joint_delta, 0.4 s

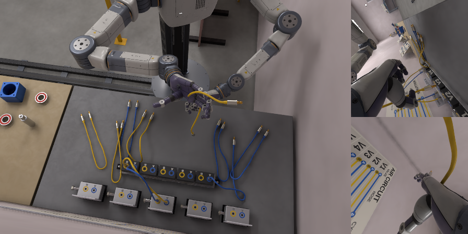R joints 94 55 -88 113 -20 -59 5, 672 -265 471, 72 -60 36, 58 80 17, 96, tips 15 -36 107, 21 129 108, 4 130 109, -13 130 105, -31 125 84. L joints 82 19 -104 86 8 13 -9, 583 -160 147, 70 -66 -26, 69 72 3, 28, tips 16 -17 107, 17 -76 108, 6 -43 74, -10 -40 66, -21 -39 60. Torso joints 709. Base. Camera 962 -377 1184, -36 12 -92, 34 94 -1

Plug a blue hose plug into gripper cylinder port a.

R500500500500501500500500t500500500i500501499l500499501 L500500500500500500500499t500500500i500500500m500500500r500500500l500500500
